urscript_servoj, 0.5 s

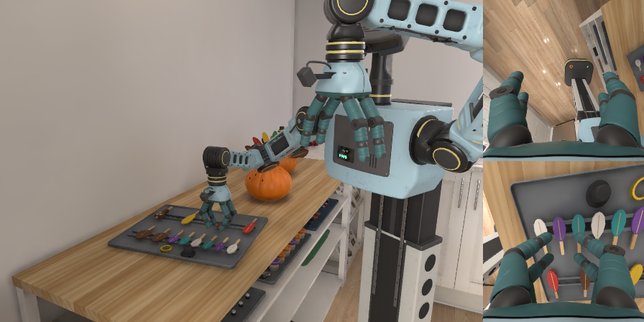R joints 4 53 -7 120 57 -103 87, 392 -320 90, 3 5 -100, 53 -85 -2, 31, tips 19 -24 131, 19 24 131, -19 24 131, -19 -24 131. L joints 151 39 -127 85 -48 102 -54, 450 239 457, 0 0 -100, 0 -100 0, 112, tips 19 66 131, 19 -66 131, -19 -66 131, -19 66 131. Torso joints 760. Base. Camera 906 668 587, -51 -83 -25, -85 53 -1
servoj([0.0763, 0.9221, -0.1301, 2.0918, 1.0018, -1.7980, 1.5195]) # right
rq_move(183) # right
set_thumb([0.019, -0.024, 0.131]) # right
set_index([0.019, 0.024, 0.131]) # right
set_middle([-0.019, 0.024, 0.131]) # right
set_ring([-0.019, -0.024, 0.131]) # right
servoj([2.6304, 0.6879, -2.2082, 1.4904, -0.8325, 1.7788, -0.9505]) # left
rq_move(0) # left
set_thumb([0.019, 0.066, 0.131]) # left
set_index([0.019, -0.066, 0.131]) # left
set_middle([-0.019, -0.066, 0.131]) # left
set_ring([-0.019, 0.066, 0.131]) # left
set_torso([0.760])
set_base([0.000, 0.000, 0.0000])

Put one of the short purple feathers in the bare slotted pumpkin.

servoj([0.2576, 0.8939, -0.3864, 2.0015, 0.9481, -1.7785, 1.4910]) # right
rq_move(184) # right
set_index([0.019, 0.024, 0.132]) # right
servoj([2.6298, 0.6909, -2.2092, 1.4953, -0.8326, 1.7761, -0.9490]) # left
set_torso([0.761])
set_base([0.000, 0.000, 0.0005])
